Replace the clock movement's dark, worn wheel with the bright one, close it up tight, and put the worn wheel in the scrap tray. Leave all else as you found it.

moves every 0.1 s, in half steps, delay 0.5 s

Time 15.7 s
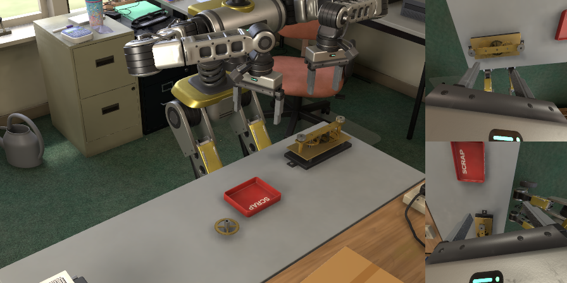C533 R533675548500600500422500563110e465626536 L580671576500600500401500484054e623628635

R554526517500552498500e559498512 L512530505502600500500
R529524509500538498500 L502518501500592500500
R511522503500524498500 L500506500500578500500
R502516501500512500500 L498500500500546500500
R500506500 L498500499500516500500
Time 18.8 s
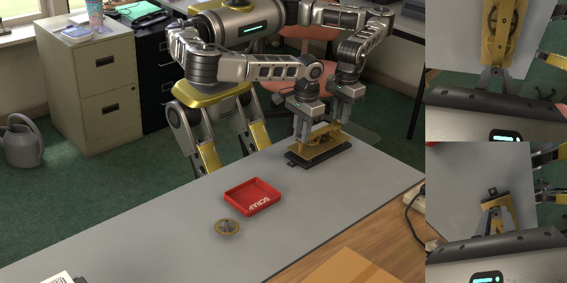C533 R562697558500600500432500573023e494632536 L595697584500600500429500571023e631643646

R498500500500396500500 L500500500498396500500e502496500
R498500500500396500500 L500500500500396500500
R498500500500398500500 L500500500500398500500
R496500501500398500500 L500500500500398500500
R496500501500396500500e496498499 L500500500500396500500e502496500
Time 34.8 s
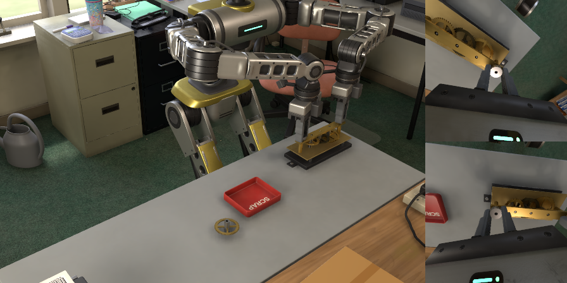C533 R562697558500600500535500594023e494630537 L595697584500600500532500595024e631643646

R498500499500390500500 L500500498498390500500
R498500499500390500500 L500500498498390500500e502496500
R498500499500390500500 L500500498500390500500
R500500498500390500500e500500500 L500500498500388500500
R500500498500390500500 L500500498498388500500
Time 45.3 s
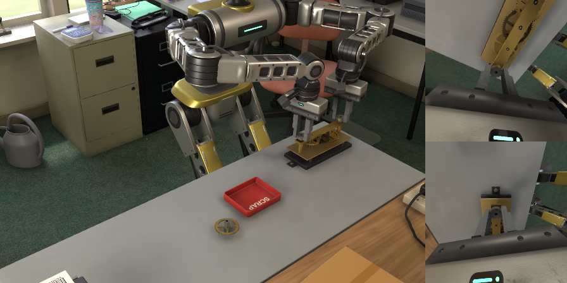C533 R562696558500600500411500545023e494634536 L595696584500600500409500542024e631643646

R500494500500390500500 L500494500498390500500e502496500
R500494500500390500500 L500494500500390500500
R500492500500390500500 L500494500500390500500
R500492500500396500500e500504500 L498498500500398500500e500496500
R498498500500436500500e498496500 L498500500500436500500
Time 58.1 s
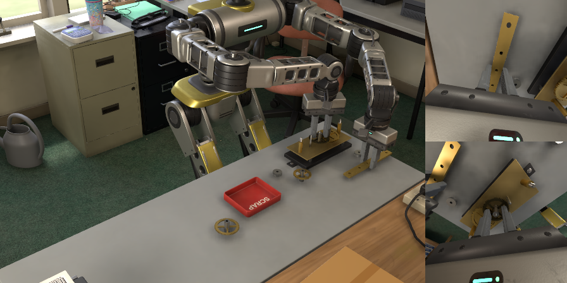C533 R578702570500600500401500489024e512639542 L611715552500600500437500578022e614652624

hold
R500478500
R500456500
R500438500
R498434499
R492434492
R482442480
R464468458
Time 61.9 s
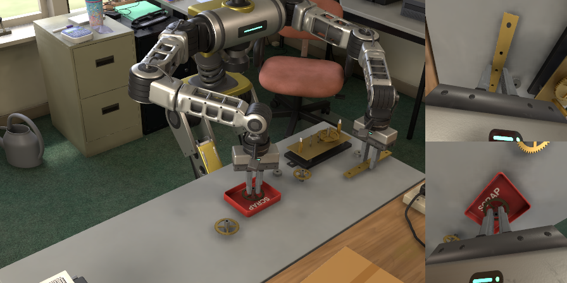C533 R526710513500600500401500489011e459643536 L611715552500600500437500578022e614652624

R500490498
R497472495
R489464482
R480468464
R469480444
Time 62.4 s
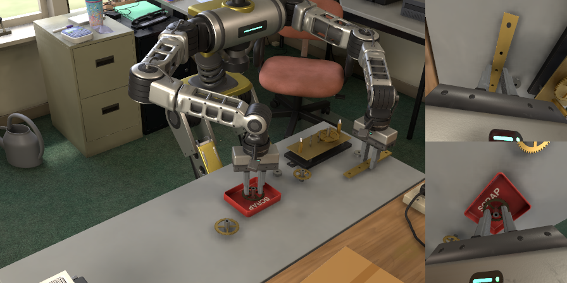C533 R526710513500600500401500489024e459643536 L611715552500600500437500578022e614652624

R461490429
R457498420
R454502419498500500500
R458502426498500500506
R466502439
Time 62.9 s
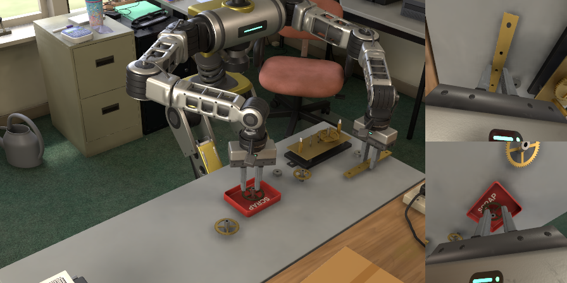C533 R522703505500600500401500489024e457641536 L611715552500600500437500578022e614652624

R477506458
R488512478
R498512492
R500506498
hold
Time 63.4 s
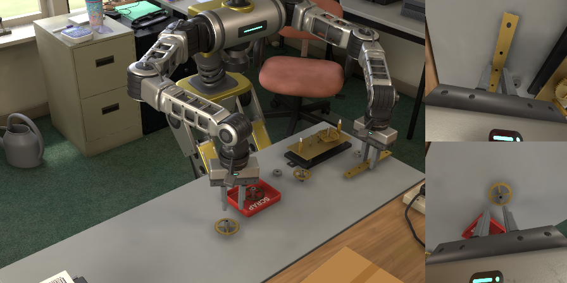C533 R510703485500600500401500489030e459642536 L611715552500600500437500578022e614652624

hold
hold
R500512500
R500524500
R500528500
R500524500
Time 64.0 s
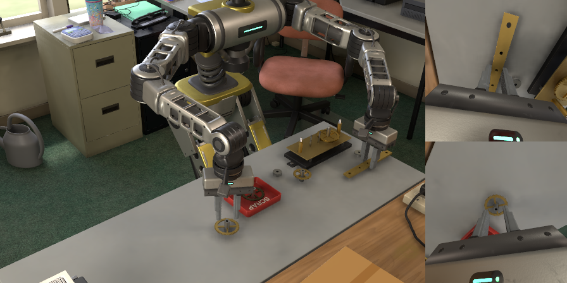C533 R509705483500600500401500489030e460643535 L611715552500600500437500578022e614652624

R500514502
R500504500
hold
R500500500500500500470
hold
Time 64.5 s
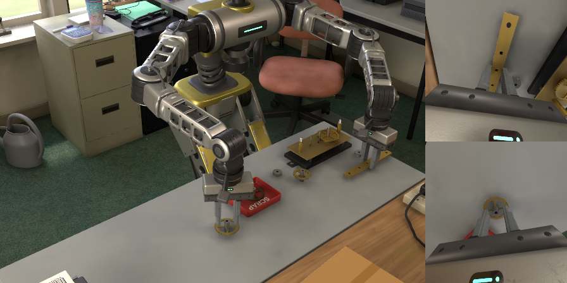C533 R509711483500600500401500489030e460645535 L611715552500600500437500578022e614652624

hold
hold
hold
hold
R503480505
R510460514
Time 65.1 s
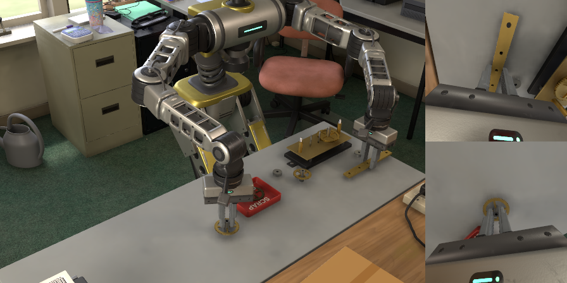C533 R509711483500600500401500489012e461646535 L611715552500600500437500578022e614652624

R527458534e492478500
R544468557e496482501
R556474574e502484500
R560478580
R562478581
R563480583
R563480583
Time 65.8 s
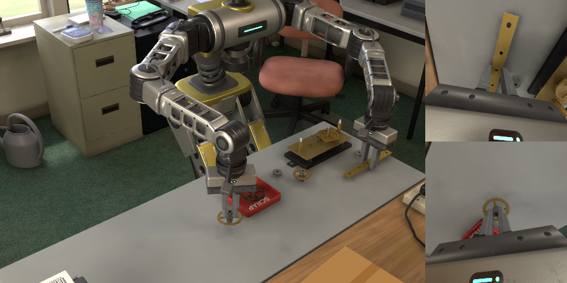C533 R513704488500600500401500489012e459642535 L611715552500600500437500578022e614652624

R562480581
R562478581
R563478583
R563480583e555482498
R562480581
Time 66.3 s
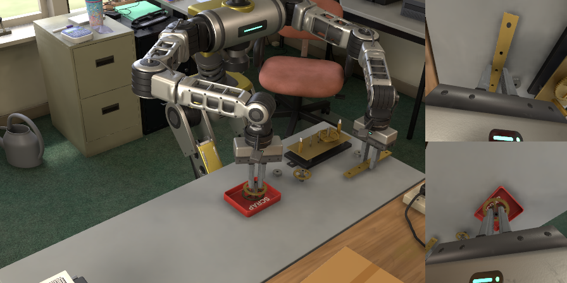C533 R530698510500600500401500489012e464639535 L611715552500600500437500578022e614652624

R562480581
R563480583
R562480581
R562478581
R562478581
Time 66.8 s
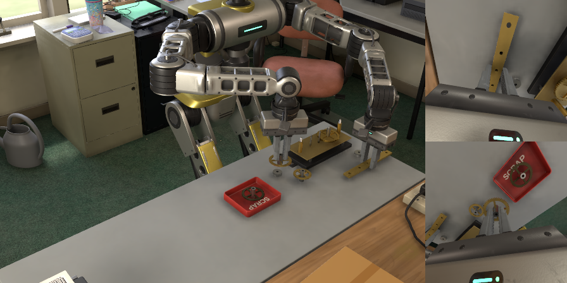C533 R548692532500600500401500489012e478636534 L611715552500600500437500578022e614652624

R562480579
R556484572e570482530
R547490560
R528512538
R513532517
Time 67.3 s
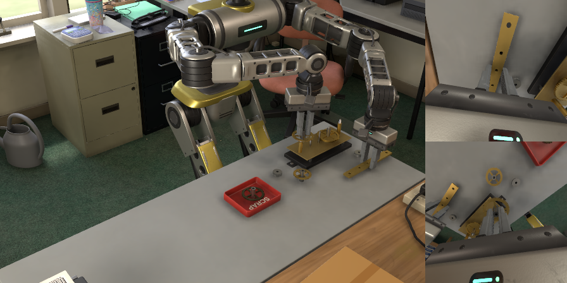C533 R565687555500600500401500489012e498632537 L611715552500600500437500578022e614652624

R503536505
R500530502
R500516500
hold
hold
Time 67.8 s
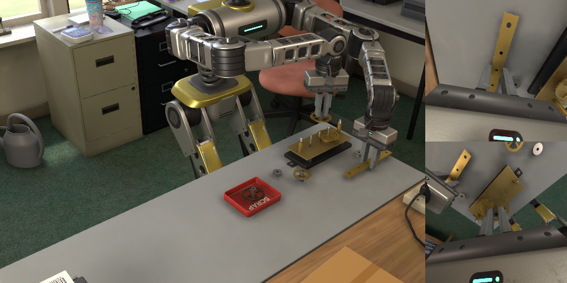C533 R577686570500600500401500489012e511632543 L611715552500600500437500578022e614652624

R500500500
R500504498
R500508498
R500510500
R500510500
R500510500
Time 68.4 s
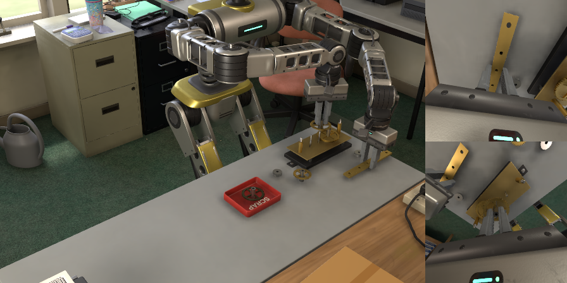C533 R578692570500600500401500489012e511634542 L611715552500600500437500578022e614652624

R500510500
R500510500
R498510500
R498510500
R500510500
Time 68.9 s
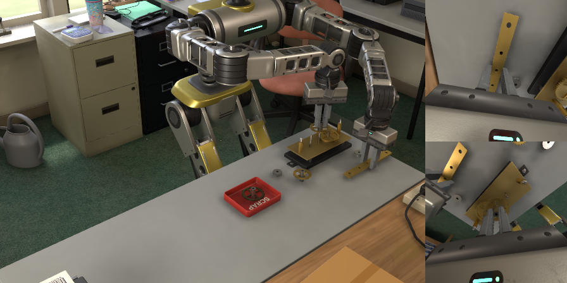C533 R578694570500600500401500489012e511635542 L611715552500600500437500578022e614652624

R500510500
R500510500
R500510500
R500510500
R500510500
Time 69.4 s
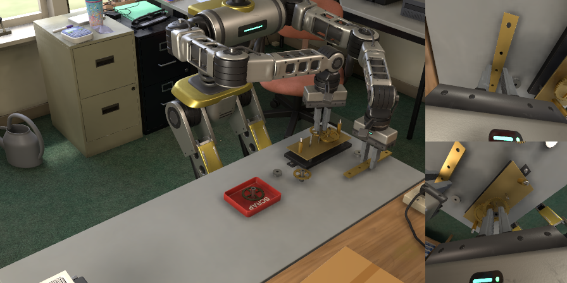C533 R578697570500600500401500489012e511637542 L611715552500600500437500578022e614652624

R500510500
R500510500
R500510500
R500510500
R500508500
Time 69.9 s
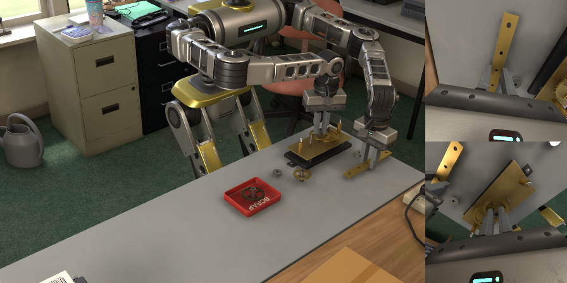C533 R578700570500600500401500489012e512638542 L611715552500600500437500578022e614652624

R500504500
hold
hold
R500502500500500500512
hold
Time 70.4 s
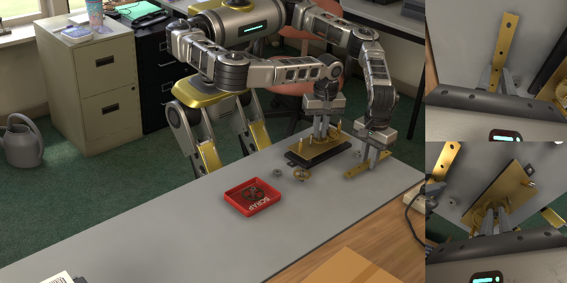C533 R578703570500600500401500489012e512640542 L611715552500600500437500578022e614652624

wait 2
R500488500
R498470500
R496454493
R490448478
R480464456
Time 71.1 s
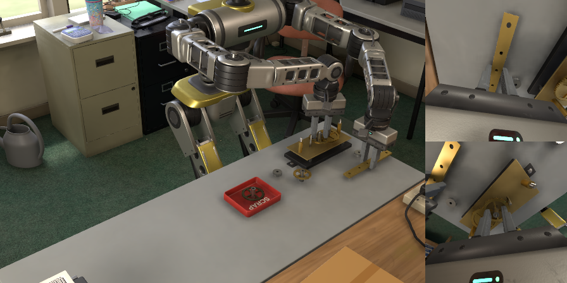C533 R578703570500600500401500489024e512640542 L611715552500600500437500578022e614652624

R470490433
R463510419
R459520412
R461524411
R463526412
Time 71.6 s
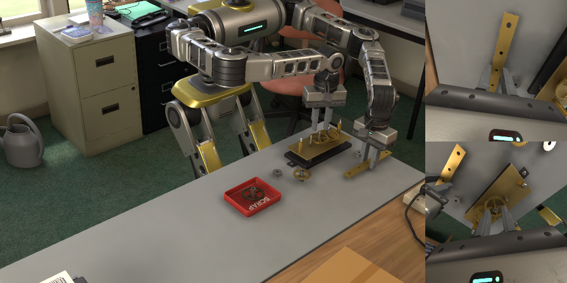C533 R576693567500600500401500489024e507635541 L611715552500600500437500578022e614652624

R467524428500500500506
R477524450
R489528474
R496530491e500504500
R500524498e500504500
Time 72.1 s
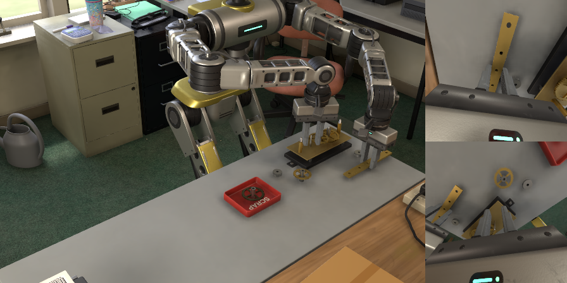C533 R566697544500600500401500489024e493638535 L611715552500600500437500578022e614652624

R500510500
R500502502
R500502502
hold
hold
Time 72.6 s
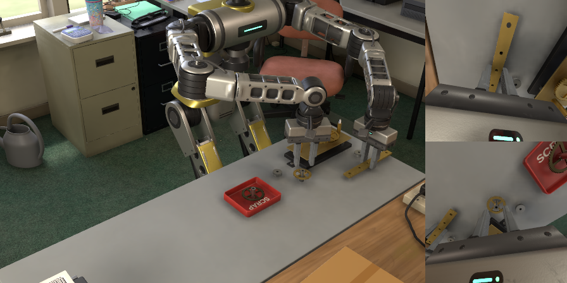C533 R561705534500600500401500489030e490641535 L611716552500600500437500578022e614652624

R500510500
R500520500
R500522500
R500518500
R500512500
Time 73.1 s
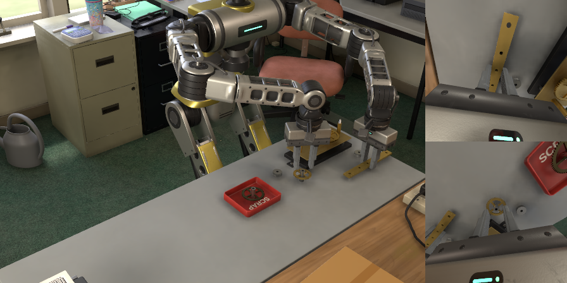C533 R561705535500600500401500489030e490641535 L611715552500600500437500578022e614652624

hold
hold
R500500500500500500470
hold
hold
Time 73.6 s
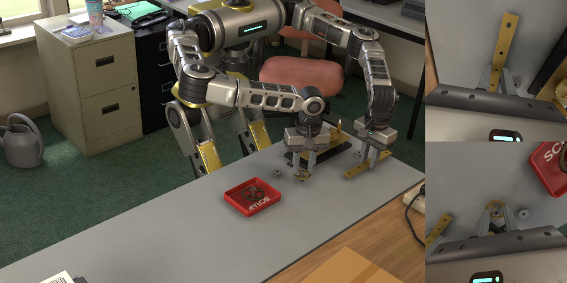C533 R561710535500600500401500489030e490644535 L611715552500600500437500578022e614652624

hold
hold
hold
R500480502
R501458504
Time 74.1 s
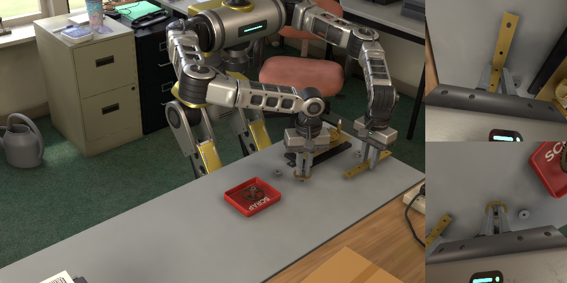C533 R561710535500600500401500489011e490644535 L611715552500600500437500578022e614652624

R502444510498500500500
R505438521
R513436542
R519436559
R520438571
R522442577
R521446575
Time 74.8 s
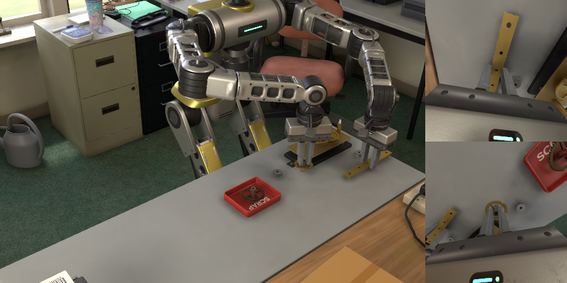C533 R562699537500600499401500489011e490639535 L611715552500600500437500578022e614652624

R522454571e536468518
R516476554
R509504537
R504534517
R501552506
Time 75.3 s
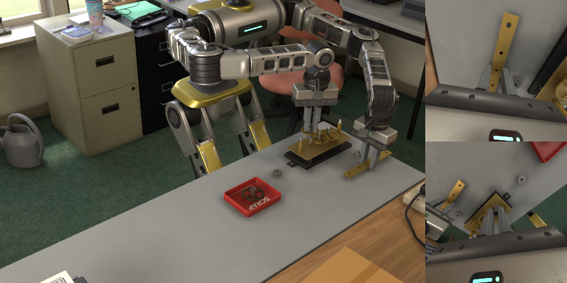C533 R568683556500600499401500489011e498630538 L611715552500600500437500578022e614652624

R500548502
R500532500
R500516500
hold
hold
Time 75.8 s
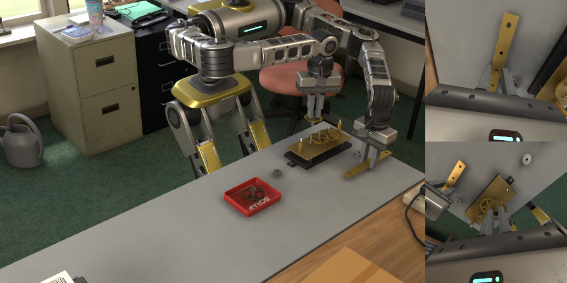C533 R571686565500600500401500489011e503631539 L611715552500600500437500578022e614652624

hold
R500502498
R501506498
R502510500502500500500
R500510500
R500510500
R500510500
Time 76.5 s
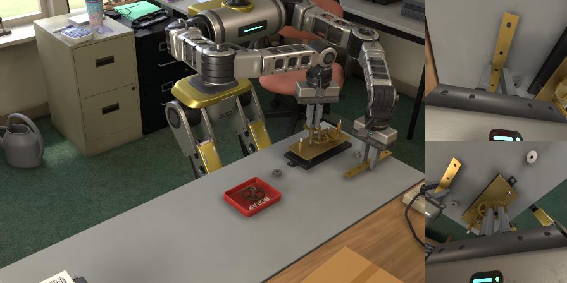C533 R571691564500600499401500489011e503633539 L611715552500600500437500578022e614652624

R500510500
R500510500
R500510500
R500510500
R500510500
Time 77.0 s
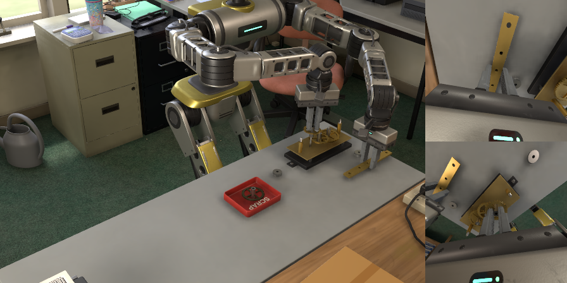C533 R571693564500600500401500489011e503635539 L611715552500600500437500578022e614652624

R500510500
R500510500
R500510500
R500510500
R500510500
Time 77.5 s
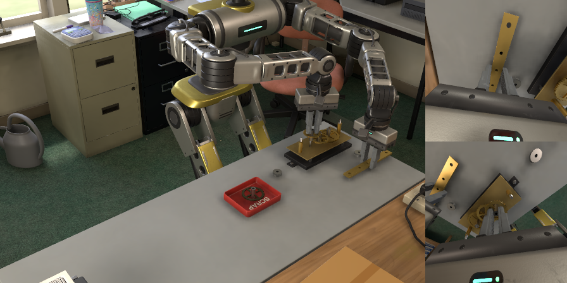C533 R571696564500600500401500489011e504636539 L611715552500600500437500578022e614652624

R500510500
R500510500
R500510500
R500510500
R500506500
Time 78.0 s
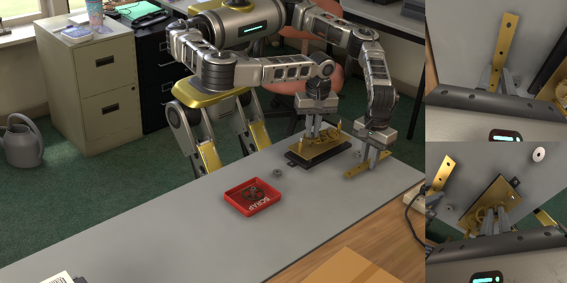C533 R571699564500600500401500489011e504638539 L611715552500600500437500578022e614652624

R500502500
hold
hold
R500502500500500500513
hold
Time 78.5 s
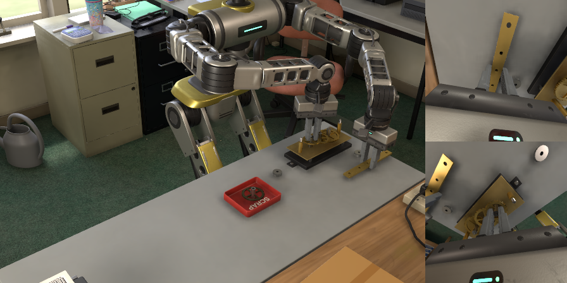C533 R571702564500600500401500489011e504639539 L611715552500600500437500578022e614652624

hold
hold
R498488500500494500500 L500488500
R498468499500484500500 L500466500
R492456492500474500500 L498442500
R479454481500468500500 L495424503
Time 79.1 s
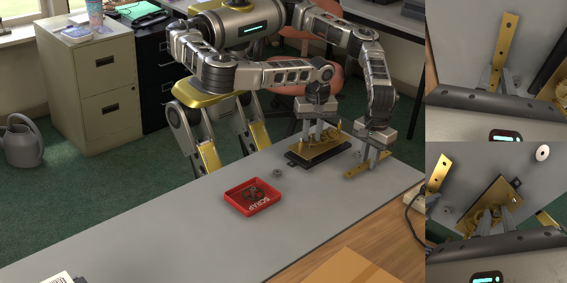C533 R571702564500600500401500489024e504639539 L611715552500600500437500578022e614652624

R459466463500466500500 L478420512e513456509
R443490447500466500500 L457428524e518460520
R432508435500464500500 L437444535e518470520
R427518432500462500500e415510485 L424462542e516480523
R432520437500462500500e423506491 L417472546e512486515
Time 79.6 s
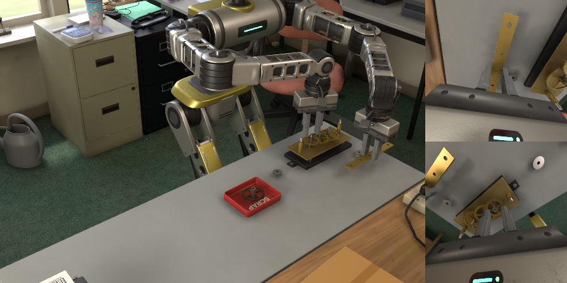C533 R569694562500600500404500472024e501635538 L610704552500600500437500578022e616647624

R443528447498464500500e437512496 L415474549e509488512
R459544463498464500518e458520498 L423480545e503492505
R480560480500466500500 L435484535e500494502
R494560493500468500500 L455504524e497500497
R500548498500472500500 L478528512
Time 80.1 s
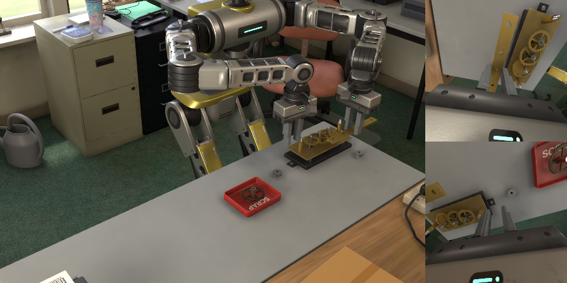C533 R551695546501600500419501441024e479636534 L593690562500600500437501578022e620639629

R502528500500480500500 L493540504
R500512502500490500500 L498536500
L498522500
L500508500
hold
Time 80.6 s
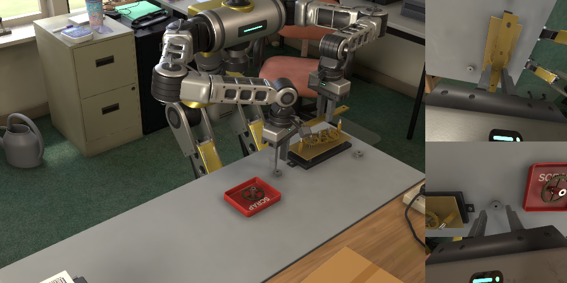C533 R545709540501600500441501419042e474643533 L579690571500600500437500578022e620639629

hold
hold
L500500500
L500506500
L500510500
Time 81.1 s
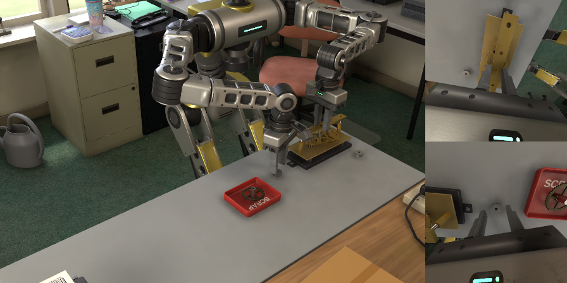C533 R545711541501600500445501416042e474644533 L578696571500600500437500578022e621642629

L500510500
L500510500
L500510500
L500508500
L500508500
L500508500
hold
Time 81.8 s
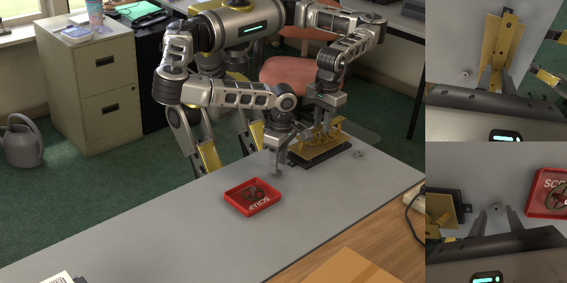C533 R545710541501600500445501416042e474644533 L578698571500600500437500578022e621643629

hold
L500502500500500500518
hold
hold
hold
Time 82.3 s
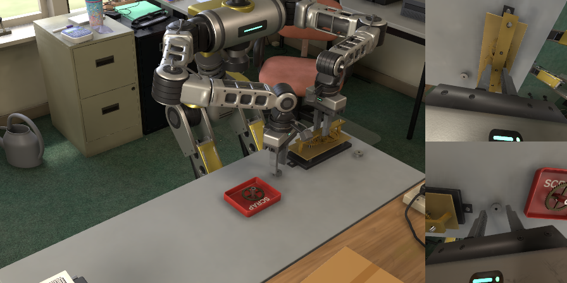C533 R545710541501600500445501416042e474644533 L578700571500600500437500578022e621644629

L502488500500482500500
L504468499498452500500
L520462497498430500500
L544470493500422500500e509482512
L567488489500422500500e513484517
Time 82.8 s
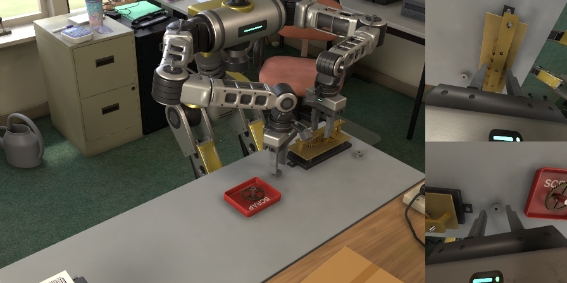C533 R545710541501600500445501416042e474644533 L578700571500600500437500578040e621645629

L585510486500422500500
L594524486500422500500
L588528488500424500500
L567540489500424500503
L538556494500422500500
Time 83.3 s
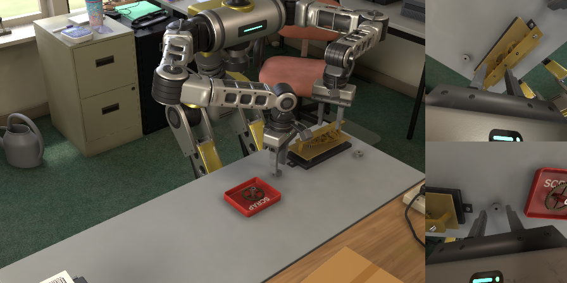C533 R545711541501600500445501416042e474644533 L587694569500600500404500528040e623641632

L514558498500422500500e499524502
L504546499500424500500e498516500
L500528500500440498500
L498514500
L500500500498494500500
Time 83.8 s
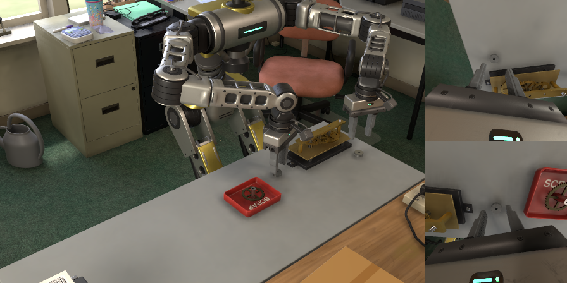C533 R545710541501600500445501416042e474644533 L607704566500600500411500455043e625646636

hold
L500500500500500500500
hold
hold
R502512500 L500512500
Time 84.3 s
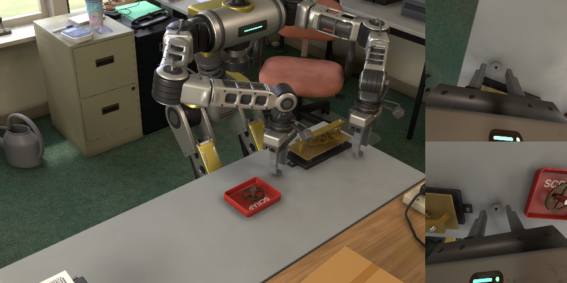C533 R545710541501600500445501416042e474643533 L607710566500600500437500423043e625649636

R501524498499500502500 L500524500
R500526498 L500528500
R500520500500500500500 L500522500
R500514502 L500512500
R500506500
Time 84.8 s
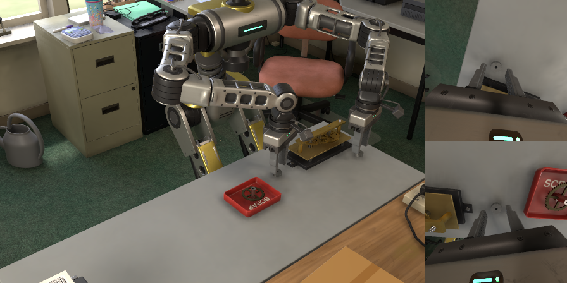C533 R545711541501600500445501416042e474644533 L607711566500600500437500423043e625650636

L500500500
R500500500500500500460 L500500500500500500460
R500500500500500500460 L500500500500500500460
R500500500500500500475 L500500500500500500476
hold
